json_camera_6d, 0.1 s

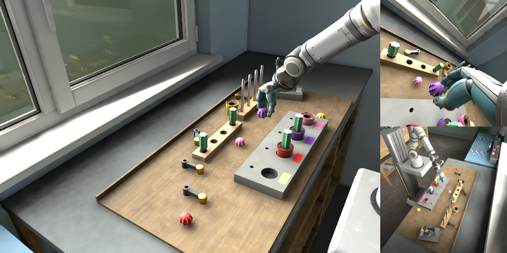R 230 -46 939, 4 86 51, -34 -47 81, 19, tips 13 23 104, 20 58 105, 5 51 103. Base. Camera 615, -5 -86 -52
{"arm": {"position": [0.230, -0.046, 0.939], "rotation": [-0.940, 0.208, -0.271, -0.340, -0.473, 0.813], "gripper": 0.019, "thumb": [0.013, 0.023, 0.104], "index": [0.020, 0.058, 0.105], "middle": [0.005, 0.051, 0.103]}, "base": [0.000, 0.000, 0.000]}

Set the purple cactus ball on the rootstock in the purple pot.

{"arm": {"position": [0.295, -0.063, 0.952], "rotation": [-0.968, 0.168, -0.188, -0.248, -0.488, 0.837], "gripper": 0.004, "thumb": [0.015, 0.031, 0.102], "index": [0.019, 0.050, 0.103], "middle": [0.006, 0.051, 0.103]}, "base": [0.000, 0.000, 0.000]}
